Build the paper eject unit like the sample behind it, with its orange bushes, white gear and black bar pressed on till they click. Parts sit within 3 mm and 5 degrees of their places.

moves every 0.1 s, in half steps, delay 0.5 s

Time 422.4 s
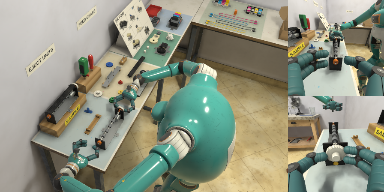C546 R479810520457520412410495543032t500474629i512523630m488523630e574787591 L448789445537516592593501463030t500524629i512477631m488477631e481746355

R489498468
R493498477
R497498488
R502498499
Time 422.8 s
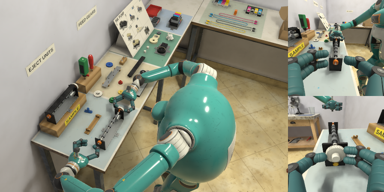C546 R478810520457520412410495543032t500474628i512523629m488522629e574787591 L448789446537516592593501463030t500524629i512477631m488477631e481746355

R506498508
R504500509e504492505
hold
hold
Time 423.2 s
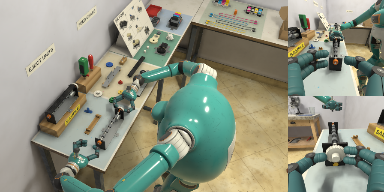C546 R478810520457520412410495543032t500474628i512523630m488522629e574787591 L448789445537516592593501463030t500524629i512477631m488477631e481746355

hold
R499500503t500517491i500484492m500485492
R497500499t500506498i500494498m500494498
Rt500499500i500501500m500501500
